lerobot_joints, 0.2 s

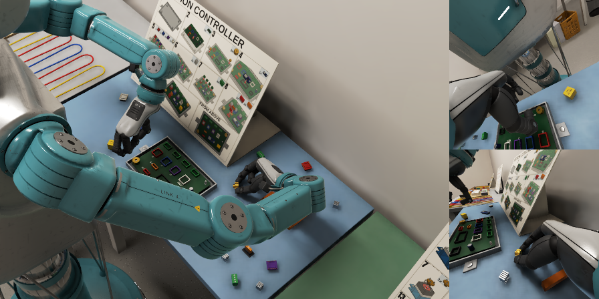R joints 50 36 -60 45 123 -72 -51, 461 -227 815, -50 48 -73, 68 73 2, 4, tips 15 34 125, 15 62 125, 7 43 74. L joints 68 10 -88 84 102 -86 -92, 309 -9 880, -3 0 -100, 96 27 -3, 25, tips 17 -19 107, 16 -75 108, 6 -44 74. Torso joints 347. Base. Camera -85 -778 1917, 42 47 -78, 76 -65 1
{"right_j1.pos": 49.8, "right_j2.pos": 36.2, "right_j3.pos": -59.7, "right_j4.pos": 45.1, "right_j5.pos": 123.2, "right_j6.pos": -71.7, "right_j7.pos": -51.0, "right_grip.pos": 4, "right_thumb_x.pos": 15.3, "right_thumb_y.pos": 33.8, "right_thumb_z.pos": 124.8, "right_index_x.pos": 15.3, "right_index_y.pos": 62.3, "right_index_z.pos": 125.5, "right_middle_x.pos": 6.5, "right_middle_y.pos": 43.4, "right_middle_z.pos": 73.9, "left_j1.pos": 68.4, "left_j2.pos": 10.1, "left_j3.pos": -88.0, "left_j4.pos": 84.4, "left_j5.pos": 102.5, "left_j6.pos": -85.8, "left_j7.pos": -92.5, "left_grip.pos": 26, "left_thumb_x.pos": 16.7, "left_thumb_y.pos": -19.1, "left_thumb_z.pos": 106.5, "left_index_x.pos": 16.4, "left_index_y.pos": -74.5, "left_index_z.pos": 107.9, "left_middle_x.pos": 6.4, "left_middle_y.pos": -43.6, "left_middle_z.pos": 74.2, "t1.pos": 347.4, "forward.pos": 0.0, "left.pos": 0.0, "turn_left.pos": 0.0}

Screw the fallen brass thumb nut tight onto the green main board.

{"right_j1.pos": 49.5, "right_j2.pos": 37.5, "right_j3.pos": -59.6, "right_j4.pos": 48.1, "right_j5.pos": 122.8, "right_j6.pos": -70.5, "right_j7.pos": -49.7, "right_grip.pos": 1, "right_thumb_x.pos": 16.3, "right_thumb_y.pos": 41.6, "right_thumb_z.pos": 122.0, "right_index_x.pos": 16.7, "right_index_y.pos": 53.4, "right_index_z.pos": 122.7, "right_middle_x.pos": 6.5, "right_middle_y.pos": 43.3, "right_middle_z.pos": 71.4, "left_j1.pos": 68.4, "left_j2.pos": 10.1, "left_j3.pos": -87.9, "left_j4.pos": 84.4, "left_j5.pos": 102.5, "left_j6.pos": -85.8, "left_j7.pos": -92.5, "left_grip.pos": 26, "left_thumb_x.pos": 17.0, "left_thumb_y.pos": -19.6, "left_thumb_z.pos": 106.4, "left_index_x.pos": 16.4, "left_index_y.pos": -74.6, "left_index_z.pos": 107.9, "left_middle_x.pos": 6.4, "left_middle_y.pos": -43.6, "left_middle_z.pos": 74.3, "t1.pos": 347.4, "forward.pos": 0.0, "left.pos": 0.0, "turn_left.pos": 0.0}
